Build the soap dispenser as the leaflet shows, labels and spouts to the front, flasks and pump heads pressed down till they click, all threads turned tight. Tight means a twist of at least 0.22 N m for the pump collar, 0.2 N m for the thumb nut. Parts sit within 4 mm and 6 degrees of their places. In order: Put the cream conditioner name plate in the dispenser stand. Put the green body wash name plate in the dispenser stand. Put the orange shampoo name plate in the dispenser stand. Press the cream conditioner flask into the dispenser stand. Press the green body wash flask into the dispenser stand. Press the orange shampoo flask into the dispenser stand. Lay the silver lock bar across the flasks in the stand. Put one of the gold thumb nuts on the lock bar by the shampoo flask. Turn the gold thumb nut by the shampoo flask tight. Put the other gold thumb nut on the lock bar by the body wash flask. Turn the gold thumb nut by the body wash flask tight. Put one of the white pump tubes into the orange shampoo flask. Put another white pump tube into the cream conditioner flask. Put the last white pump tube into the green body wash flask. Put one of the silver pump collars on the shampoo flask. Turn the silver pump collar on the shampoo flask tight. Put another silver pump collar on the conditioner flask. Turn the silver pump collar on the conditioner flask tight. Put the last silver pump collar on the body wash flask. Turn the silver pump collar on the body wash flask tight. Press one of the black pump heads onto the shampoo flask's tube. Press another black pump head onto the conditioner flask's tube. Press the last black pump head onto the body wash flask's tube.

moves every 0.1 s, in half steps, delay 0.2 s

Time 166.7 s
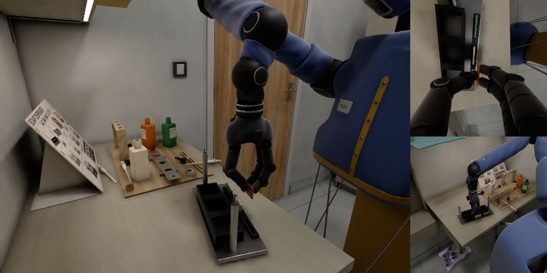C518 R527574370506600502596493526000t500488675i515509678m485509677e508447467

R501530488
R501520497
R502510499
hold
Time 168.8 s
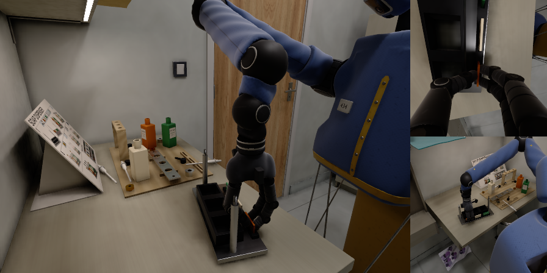C518 R527589363506600501597494523000t500488676i515509678m485509677e504457461

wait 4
Rt500521489i500480490m500482491
R502496499t500510496i500491496m500492497
R502494499t500499500i500501500m500501500
R501492497t500498500i500502500m500502500
R503488496t500497500i500503500m500503500
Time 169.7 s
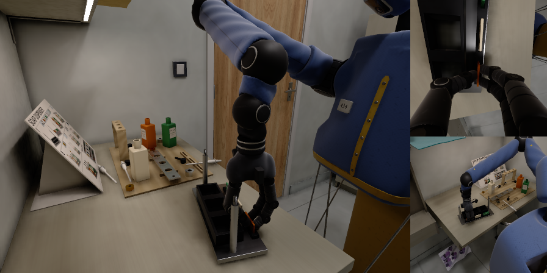C518 R527588363506600501597494523000t500487676i515510678m485510678e504457461

R504484498t500496500i500503500m500503500
R502478499t500490500i500511500m500510500
R500472500t500483500i500518500m500518500
R493466504t500476500i500524500m500524500
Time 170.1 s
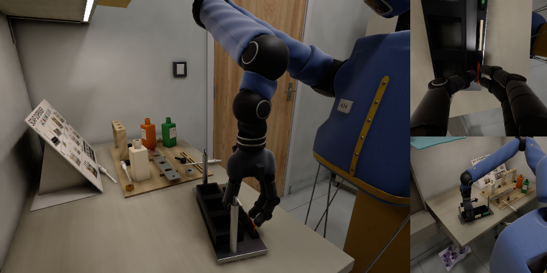C518 R527585363506600501597494523010t500482676i515514678m485514678e505455462

R479466511500498500500t500473500i500527500m500527500
R451468526500494500500t500480500i500522500m500522500
R424472541501490502500e502480551
R406478553499488503500e502482558
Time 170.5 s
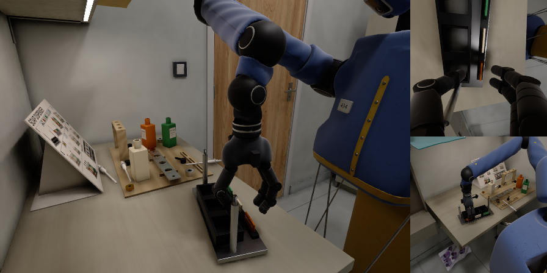C518 R521579366506600501597494525067t500453676i515543678m485543678e506451467

R398482559499488503500e501486561
R395488563499486503500e500492559
R398490564499486503500e501494552
R398490564500486504500
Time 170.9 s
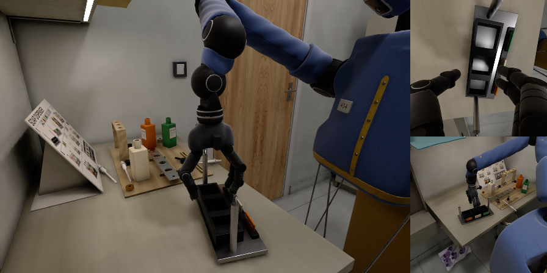C518 R499575379505600500594495535077t500449676i515549678m485549678e506448481

R397492566500486504500
R400496567500486504500
R401498569500484504500
R403504572500484504500e500502534
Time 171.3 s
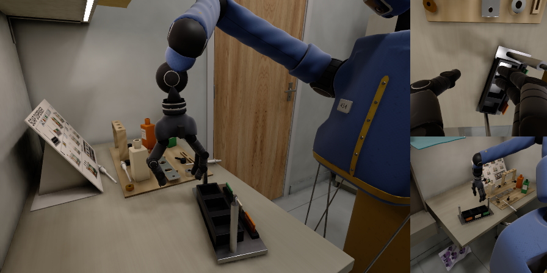C518 R476574394503600500589497545077t500449676i515549678m485549678e507447492

R405510573501486506500
R419514566501488506500
R436516559500492504500
R459514542499496503500
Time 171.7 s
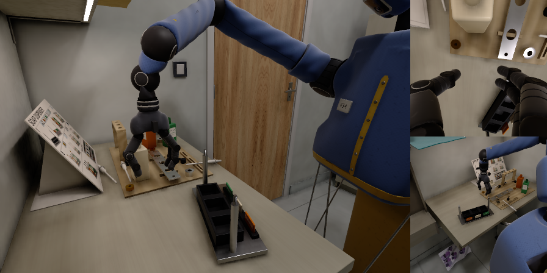C518 R456577410501600500584499554077t500449676i515549678m485549678e507448499

R477510528e492524518
R491504514e492520511
R500498504501500502500e495512503
hold
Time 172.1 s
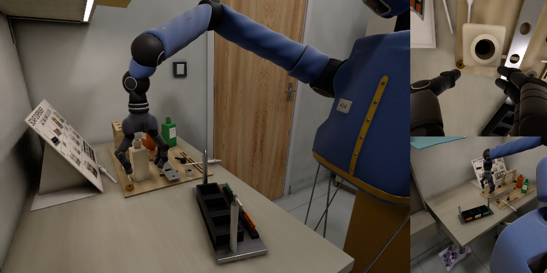C518 R449580417501600499583500556077t500449676i515549678m485549678e506451504

hold
R501498497
hold
R502498499
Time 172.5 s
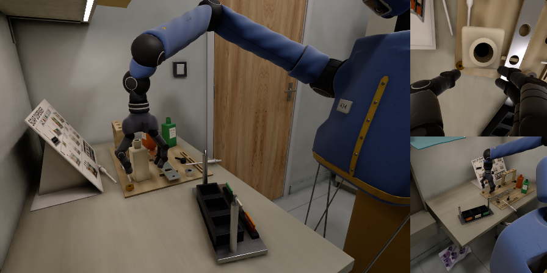C518 R449579417500600500583500556077t500449676i515549678m485549678e506451504

hold
R500498504t500505500i500495500m500495500
R493502513
R484506525t500505500i500495500m500495500e492520515
R477510533t500505500i500495500m500495500e486536525
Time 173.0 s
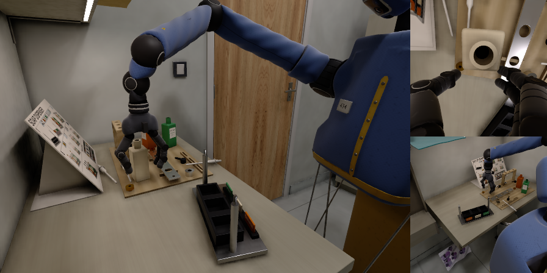C518 R448580418500600500583500556071t500453676i515546678m485546678e505452505

R476512536t500505500i500495500m500495500e487540530
R478512535t500505500i500495500m500495500
R482506526t500505500i500495500m500495500
R491504516t500505500i500495500m500495500
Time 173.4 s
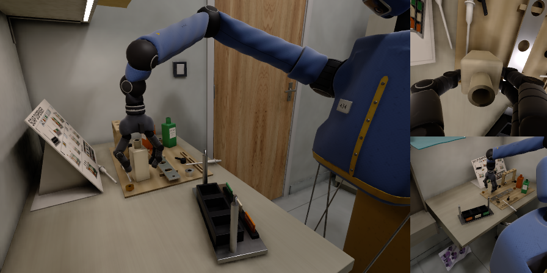C518 R443583426500600500583500556061t500458676i515541678m485541678e504458511

R496502509t500505500i500495500m500495500
Rt500505500i500495500m500495500
Rt500505500i500495500m500495500
Rt500501500i500499500m500499500
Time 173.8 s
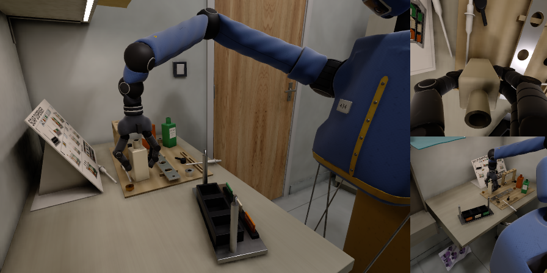C518 R441584429500600500583500556050t500463677i515536678m485536678e504458512

Rt500510497i500492498m500492498
Rt500521494i500484496m500484496
Rt500529490i500478494m500478494
Ri500478494m500478494
Rt500528490i500477493m500477493
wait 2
R504488498
R508478494
R522474482
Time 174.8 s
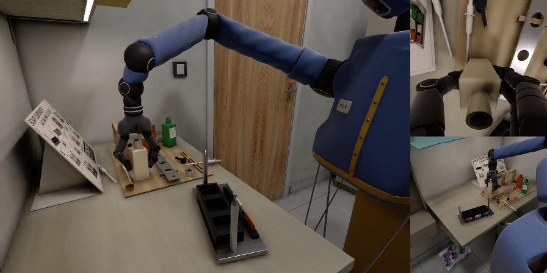C518 R441584429500600500583500556046t500466676i515534678m485535678e504458512

R539476463500502500500
R562478442500506500500
R579480426500510500500
R586482420500512500500e498490462
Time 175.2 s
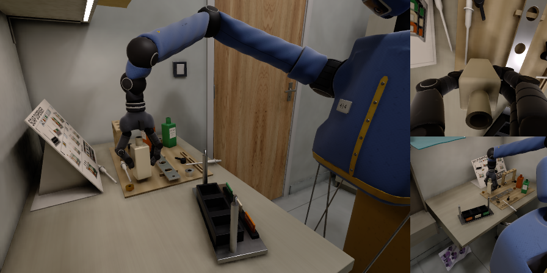C518 R447579423500600499584500555046t500466676i515534678m485535678e505455510

R589482421502514499500
R591480424502514499500
R590480427499514498500
R594480429499514498500
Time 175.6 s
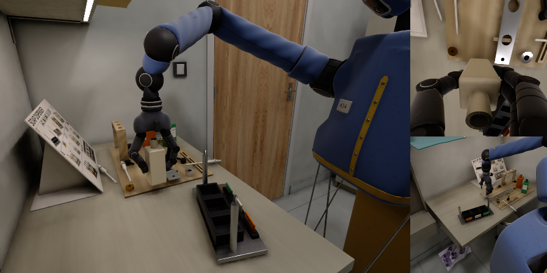C518 R465575407499600500588500547046t500466676i515534678m485535678e505452502

R595478431499516498500e501492454
R596478433501518497500e502490453
R597478435499516498500e502494453
R595484440499516498500e499500455
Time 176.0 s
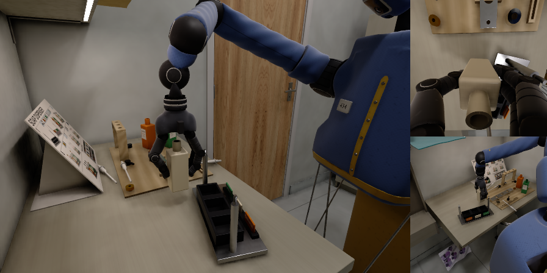C518 R485571392499600500593501536046t500466676i515534678m485535678e505450492

R589492446499516498500e498502458
R563506462499510498500
R538516477499506498500
R516518492
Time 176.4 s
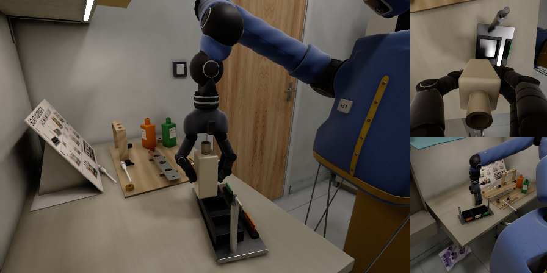C518 R504569379499600500597501525046t500466676i515534678m485535678e505449483

R505516497
R504508498
hold
hold
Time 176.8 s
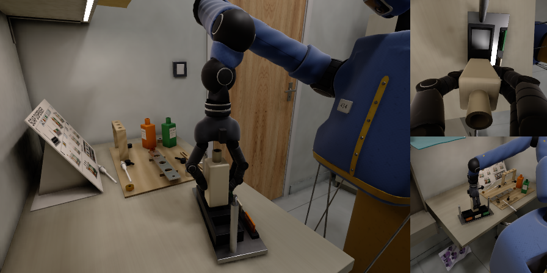C518 R507573378500600500597500523046t500466676i515534678m485535678e504452482

hold
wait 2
R503500501
R504502500501502502500
R504506498
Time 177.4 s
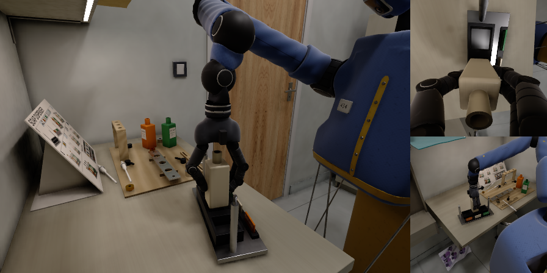C518 R507573377500600499597500523046t500466676i515534678m485535678e504452482

R504508498
R502510499
R502510499
R502508499
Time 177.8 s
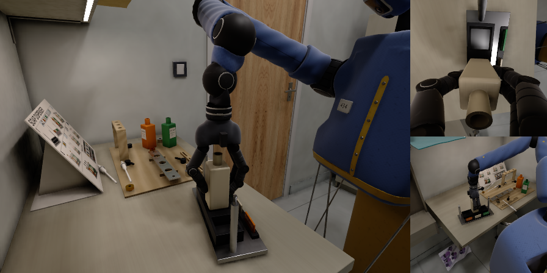C518 R507575378500600500598500522046t500466676i515534678m485535678e503453481

R502508499
R502508499
R504510498
R504510498
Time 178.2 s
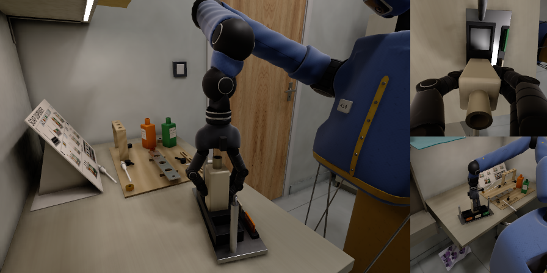C518 R507578378500600500598500522046t500466676i515534678m485535678e503455481

R502510499
R502508499
R502508499
R504508498
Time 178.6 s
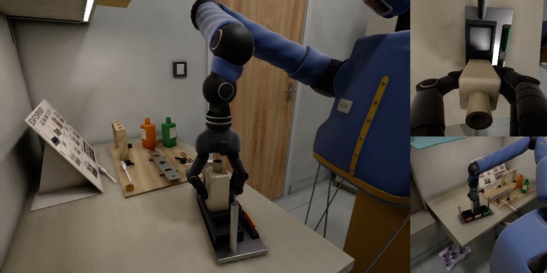C518 R507580378500600500598500522046t500466676i515534678m485535678e502457480

R504510498
R502510499
R502512499
R502516499
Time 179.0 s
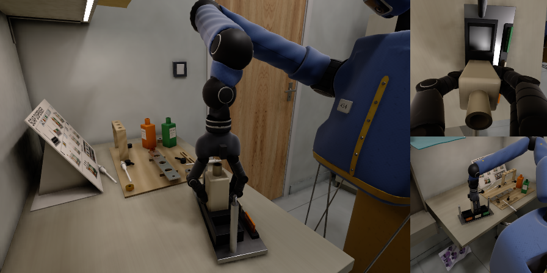C518 R507582378500600500598500522046t500466676i515534678m485534677e501458480

R502520499
hold
R502516499
R502510499
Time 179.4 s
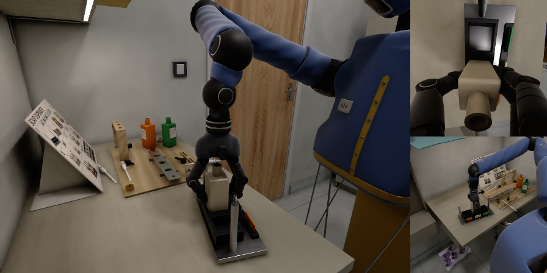C518 R507582378500600500598500522046t500466676i515534677m485534677e501458480

R502506499
R504502498e501498502
R504496500
R504492500
R502490499
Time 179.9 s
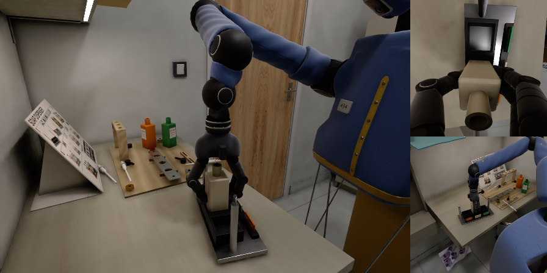C518 R507582378500600500598500522046t500466676i515534677m485534677e502457480

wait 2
R504494498t500516495i500487497m500487497
R502494499t500502500i500499500m500499500
R502490499t500499500i500501500m500501500
R502484499t500498500i500503500m500503500
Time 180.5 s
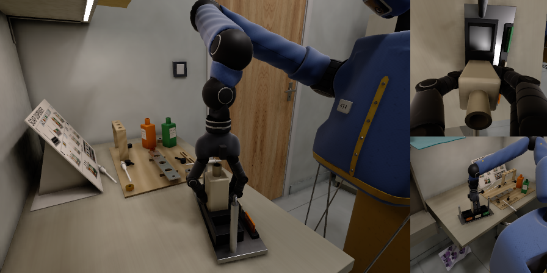C518 R507582378500600500598500522047t500465676i515535678m485535678e502457480

R502474499t500497500i500503500m500503500
R504462498t500493500i500507500m500507500
R504442498t500488500i500510500m500509500
R502426499t500490500e518460513
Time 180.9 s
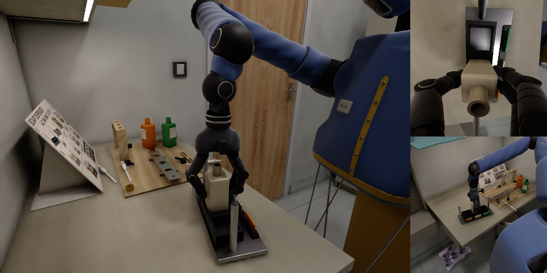C518 R507577378500600500598500522055t500461676i515539678m485539678e503454481

R499428507500502500500t500494500e519460519
R494438519500504500500e516468530
R482454543500510500500e510482556
R473464569498514501500e520468576
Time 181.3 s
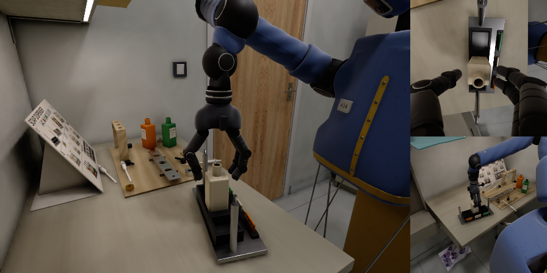C518 R506562380499600499598501521072t500452676i515547678m485546678e507446486

R466476593498516501500e528462594
R463480604496518502500e524480608
R460488608496522502500e517504616
R456492609496522502500e517514613
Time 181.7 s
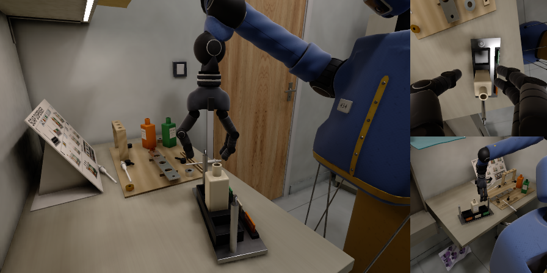C518 R499557399498600497600502509072t500452676i515547678m485546678e512439506

R456492609498520501500e521516611
R458492609498520501500e524520608
R460494608496520502500e527524606
R459496610496522502500e531526604
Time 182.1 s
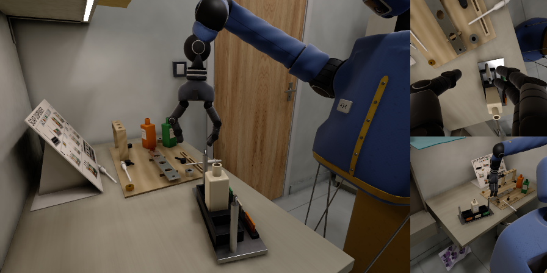C518 R489555423497600494600503493072t500452676i515547678m485546678e518442531

R459496610498522501500e534526597
R458494609498520501500e537528594
R457496607496520502500e537532591
R458496609496520502500e539532586
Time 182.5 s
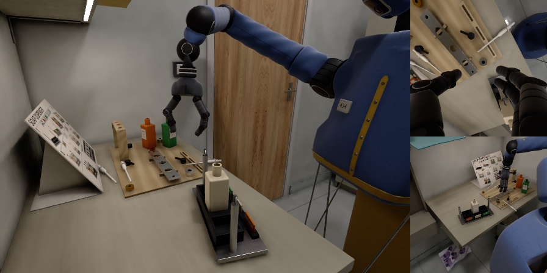C518 R480555447495600492597503477072t500452676i515547678m485546678e526448553

R457496611498522501500e541532580
R458494609496522502500e542532575
R459498606496520502500e542532570
R458498609498520501500
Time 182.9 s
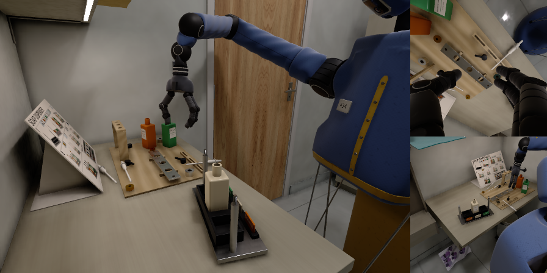C518 R470555472493599489592502461072t500452676i515547678m485546678e535455572

R458500609498520501500
R457504607496520502500e536538555
R460512603496520502500e533538548
R463516592498518501500e525534539
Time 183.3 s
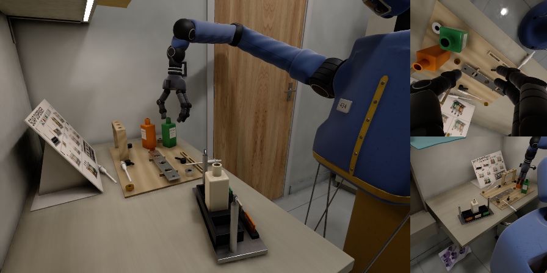C518 R461556496491599487585501448072t500452676i515547678m485546678e544462585

R475522563498514501500e516528526
R488524533
R497520511
R501514502
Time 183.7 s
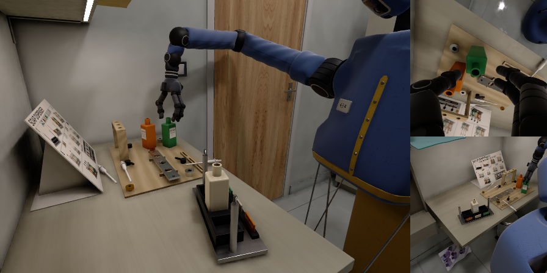C518 R455561511490598485580499440073t500452676i515547678m485546678e549468591

R502508499501502502500
hold
hold
hold
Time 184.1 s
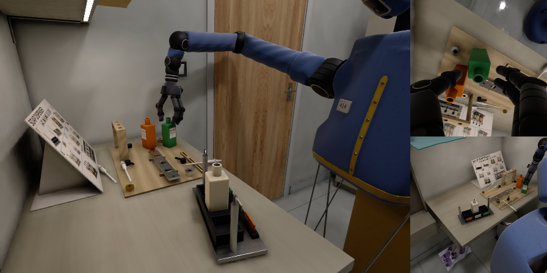C518 R455563512489598486580500439073t500452676i515547678m485546678e549469592

hold
R503496496
hold
R503496496
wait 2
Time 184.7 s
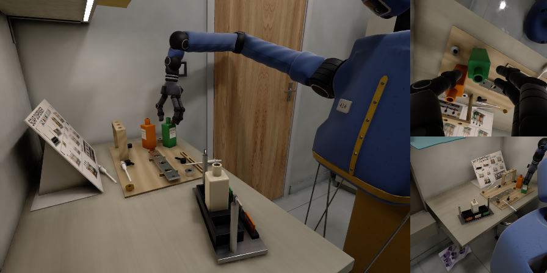C518 R454563511489598486580500439073t500452676i515547678m485546678e548469592

hold
R502512499t500505500i500495500m500495500
R500530500500502500500
R500548500500504500500t500505500i500495500
R499558498t500505500i500495500m500495500
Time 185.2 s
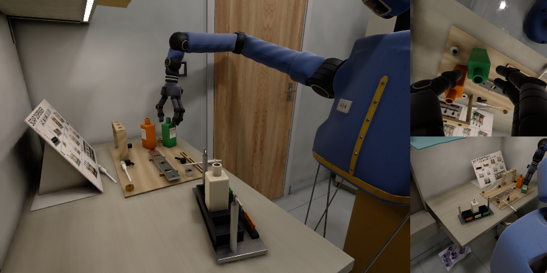C518 R454567511489598486579500439066t500455676i515544678m485543678e548471592

R504560498t500505500i500495500m500495500e489526501
R504552498t500505500i500495500m500495500e490520498
R504538498t500505500i500495500m500495500e494516501
R502522499t500505500i500495500m500495500
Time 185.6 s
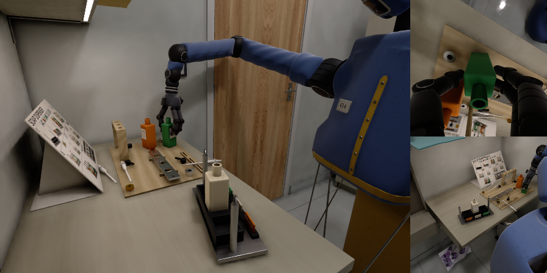C518 R454580511490599486578500438056t500460676i515539678m485538678e546475592

R502508499t500505500i500495500m500495500
Rt500501500i500499500m500500501
Rt500510497i500492498m500493498
Rt500521494i500484496m500484496
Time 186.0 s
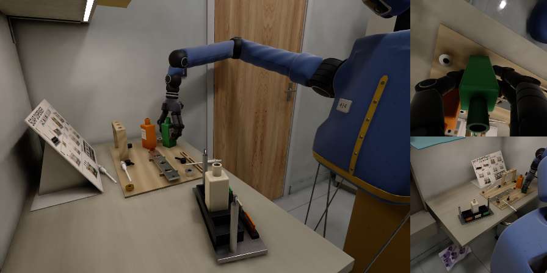C518 R454583511489598486578500438048t500465676i515535678m485535678e545477592

Rt500528490i500478493m500478493
Rt500527491i500479494m500479494
Rt500527491i500477494m500478494
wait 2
R504488495
R506480490
R515476469502496499500
R524474444502494499500
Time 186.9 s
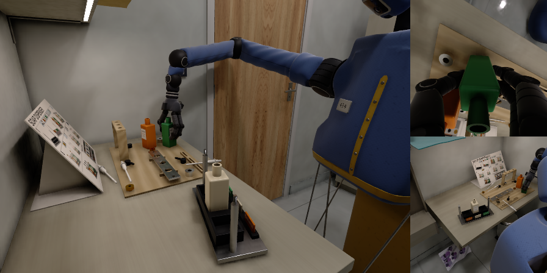C518 R454582511489598486578500438046t500466676i515534678m485534678e546476592

R534466419502490499500e478476471
R542462405502486499500e473468462
R545458397502484499500e469464455
R545458397501484497500e467466452
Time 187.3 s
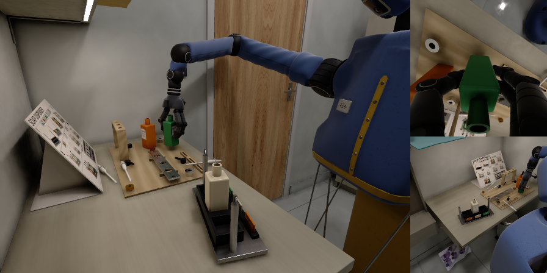C518 R461575495490599487583500444046t500466676i515534678m485534678e541470586

R545458397501484497500e466466450
R544456395501482497500e466464445
R546456396499482498500e469464442
R546456396498482496500e471466441
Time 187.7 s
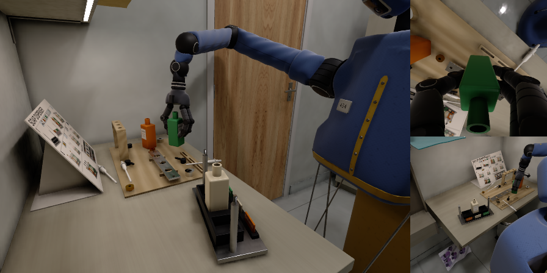C518 R470567472493599487589500455046t500466676i515534678m485534678e533461574

R546454399500480496500e471464438
R543452398499478498500e473466437
R545450397499478498500e476464434
R544452399499478498500e478464433
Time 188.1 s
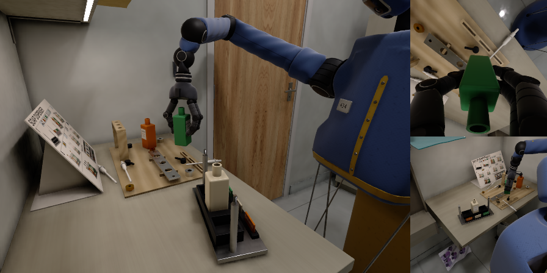C518 R479558450496599486595499469046t500466676i515534678m485534678e527452559

R543452398499476498500e478466430
R546454399499474498500e480470429
R547458398496472497500e482474428
R546464399496470497500e482476428
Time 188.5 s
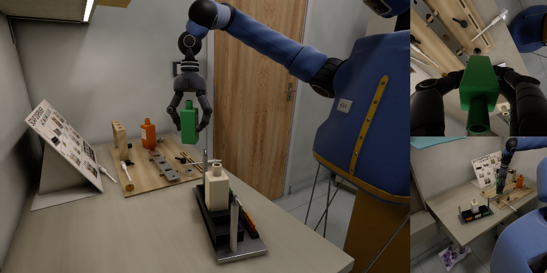C518 R489548428500599486599498486046t500466676i515534678m485534678e523443543

R543476402497470499500e480482429
R541492408496470500500e479494436
R536518427496474500500e477508449
R527542445496478502500
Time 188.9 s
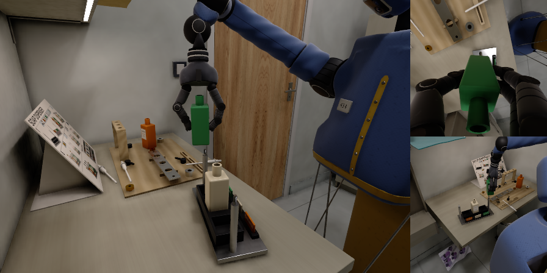C518 R498543407504599485600498509046t500466676i515534678m485534678e519438526

R519568460495484503500
R514588472496488502500
R509592484496492502500e466554484
R506582490e473548492
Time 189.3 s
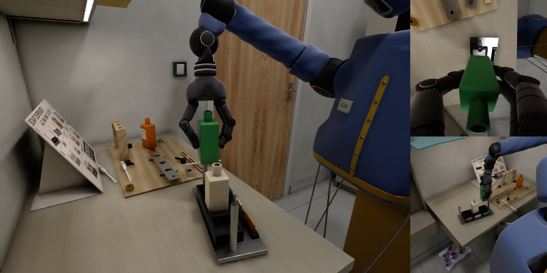C518 R502557397505599484598499522046t500466676i515534678m485534678e512445517

R505560497e478538498
R503538501e485528501
R503520501e492518502
R502506499500500500500
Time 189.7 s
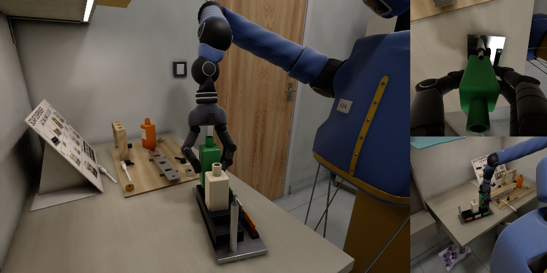C518 R503571396505598483597500524046t500466676i515534678m485534678e507452515

hold
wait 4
R503498501
hold
hold
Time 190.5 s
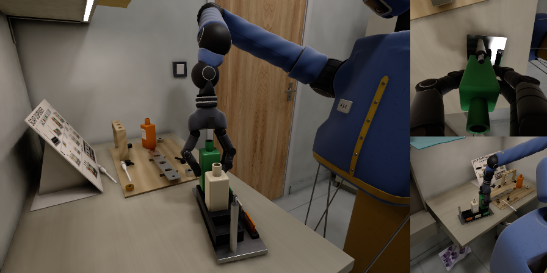C518 R503572396505598482597500524046t500466676i515534678m485534678e507453515

R502498499
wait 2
R503500496
R502504495
R503506496502500499500
R502508499
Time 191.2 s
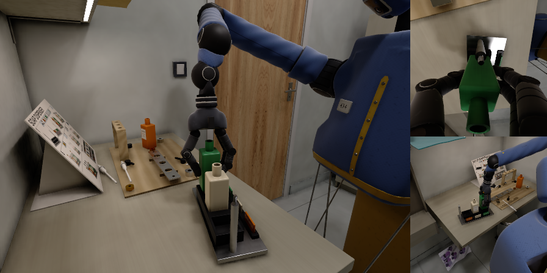C518 R503573396505598482597499524046t500466676i515534678m485534678e507453515

R502508499
R502510499
R504510498
R504508498
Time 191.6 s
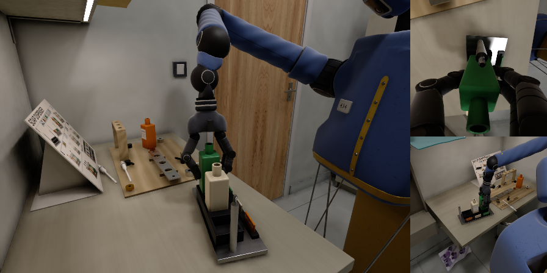C518 R502575396505598483597499524046t500466676i515534678m485534678e506454514

R502508499
R502508499
R502508499
R504508498
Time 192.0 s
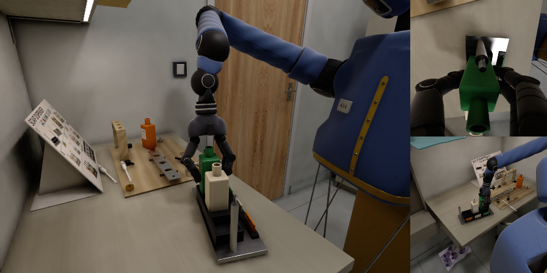C518 R502578396505598483597499524046t500466676i515534678m485534678e505456514

R504510498
R502510499
R501508497
R501508497
